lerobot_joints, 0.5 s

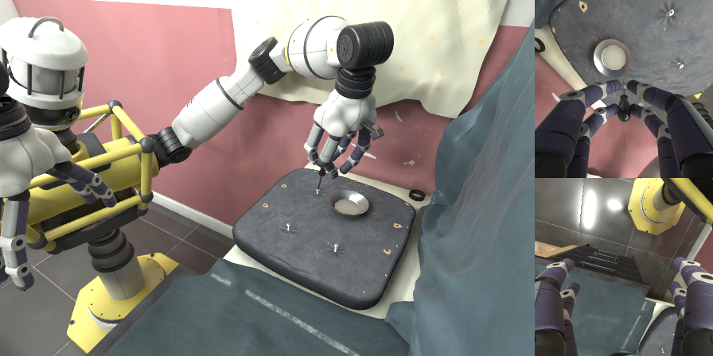R joints 126 20 -65 101 125 -115 -30, 479 -82 218, 0 0 -100, -58 81 0, 202, tips 29 -117 235, 29 116 235, -29 116 235, -29 -116 235. L joints 155 40 -132 71 -56 115 -82, 687 573 221, -18 12 -98, -20 -98 -9, 11, tips 29 19 235, 29 -18 235, -29 -22 235, -29 24 235. Torso joints 222. Camera 1106 -32 672, -62 53 -58, 65 76 0
{"right_j1.pos": 126.2, "right_j2.pos": 20.2, "right_j3.pos": -64.8, "right_j4.pos": 101.5, "right_j5.pos": 125.4, "right_j6.pos": -115.2, "right_j7.pos": -30.3, "right_grip.pos": 100, "right_thumb_x.pos": 29.5, "right_thumb_y.pos": -116.6, "right_thumb_z.pos": 234.6, "right_index_x.pos": 29.5, "right_index_y.pos": 116.4, "right_index_z.pos": 234.7, "right_middle_x.pos": -29.5, "right_middle_y.pos": 116.4, "right_middle_z.pos": 234.7, "right_ring_x.pos": -29.5, "right_ring_y.pos": -116.4, "right_ring_z.pos": 234.7, "left_j1.pos": 154.6, "left_j2.pos": 39.6, "left_j3.pos": -131.7, "left_j4.pos": 70.7, "left_j5.pos": -55.8, "left_j6.pos": 115.1, "left_j7.pos": -82.3, "left_grip.pos": 6, "left_thumb_x.pos": 29.5, "left_thumb_y.pos": 18.5, "left_thumb_z.pos": 234.8, "left_index_x.pos": 29.5, "left_index_y.pos": -18.3, "left_index_z.pos": 234.8, "left_middle_x.pos": -29.5, "left_middle_y.pos": -21.8, "left_middle_z.pos": 235.0, "left_ring_x.pos": -29.5, "left_ring_y.pos": 23.6, "left_ring_z.pos": 235.3, "t1.pos": 222.0}

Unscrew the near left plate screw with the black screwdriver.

{"right_j1.pos": 126.2, "right_j2.pos": 20.2, "right_j3.pos": -64.8, "right_j4.pos": 101.4, "right_j5.pos": 125.5, "right_j6.pos": -115.2, "right_j7.pos": -30.3, "right_grip.pos": 100, "right_thumb_x.pos": 29.5, "right_thumb_y.pos": -116.6, "right_thumb_z.pos": 234.7, "right_index_x.pos": 29.5, "right_index_y.pos": 116.3, "right_index_z.pos": 234.7, "right_middle_x.pos": -29.5, "right_middle_y.pos": 116.3, "right_middle_z.pos": 234.7, "right_ring_x.pos": -29.5, "right_ring_y.pos": -116.3, "right_ring_z.pos": 234.7, "left_j1.pos": 155.9, "left_j2.pos": 39.6, "left_j3.pos": -132.4, "left_j4.pos": 72.7, "left_j5.pos": -52.4, "left_j6.pos": 115.2, "left_j7.pos": -135.4, "left_grip.pos": 6, "left_thumb_x.pos": 29.5, "left_thumb_y.pos": 19.0, "left_thumb_z.pos": 234.3, "left_index_x.pos": 29.5, "left_index_y.pos": -18.5, "left_index_z.pos": 234.9, "left_middle_x.pos": -29.5, "left_middle_y.pos": 26.1, "left_middle_z.pos": 209.1, "left_ring_x.pos": -29.5, "left_ring_y.pos": -26.0, "left_ring_z.pos": 209.0, "t1.pos": 221.5}
